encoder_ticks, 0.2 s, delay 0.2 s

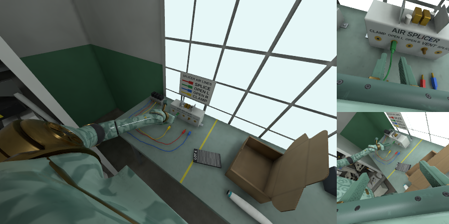R joints 50 71 -18 107 -81 90 -42, 432 -281 469, 27 83 -49, 81 -47 -35, 110. L joints 21 45 -34 92 24 -45 -124, 566 354 85, 80 1 -60, 1 -100 0, 27. Torso joints 416. Base. Head 37 43. Camera 107 50 638, 58 44 -69, 60 -80 0
2616,2861,1844,3266,1129,3067,1575,110,2282,2565,1660,3099,2323,1541,635,27,416,0,0,2048,2468,2541

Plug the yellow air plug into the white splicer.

2618,2861,1844,3266,1128,3068,1576,110,2068,2596,1746,3275,2180,1482,791,30,416,0,0,2048,2467,2541
